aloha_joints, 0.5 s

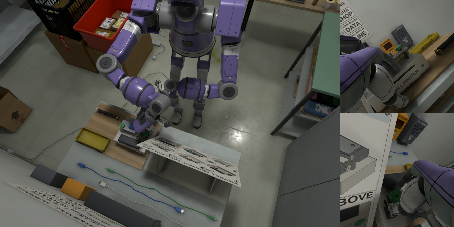R joints 104 24 -90 93 48 -107 122, 550 -110 109, 0 0 -100, 56 -83 0, 19, tips 16 23 124, 15 70 126, 7 43 74, -10 41 66. L joints 60 14 -79 108 -22 -61 65, 447 -151 52, 45 -26 -85, -73 43 -52, 60, tips 15 -9 124, 24 -85 126, 7 -84 125, -10 -40 66. Torso joints 431. Base. Camera 887 151 1086, -43 -15 -89, -22 97 -6
[1.051, 0.252, -1.385, 1.893, -0.383, -1.061, 1.138, 0.63, 0.015, -0.009, 0.124, 0.024, -0.085, 0.126, 0.007, -0.084, 0.125, -0.010, -0.040, 0.066, 1.817, 0.416, -1.579, 1.630, 0.844, -1.866, 2.136, 0.20, 0.016, 0.023, 0.124, 0.015, 0.070, 0.126, 0.007, 0.043, 0.074, -0.010, 0.041, 0.066, 0.431, 0.000, 0.000, 0.000]

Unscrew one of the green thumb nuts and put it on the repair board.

[1.052, 0.251, -1.387, 1.882, -0.362, -1.063, 1.133, 0.48, 0.015, -0.009, 0.124, 0.024, -0.085, 0.126, 0.007, -0.076, 0.125, -0.010, -0.041, 0.066, 1.824, 0.443, -1.590, 1.673, 0.824, -1.825, 2.077, 0.10, 0.015, 0.029, 0.124, 0.015, 0.066, 0.125, 0.007, 0.043, 0.074, -0.010, 0.041, 0.066, 0.430, 0.000, 0.000, 0.000]
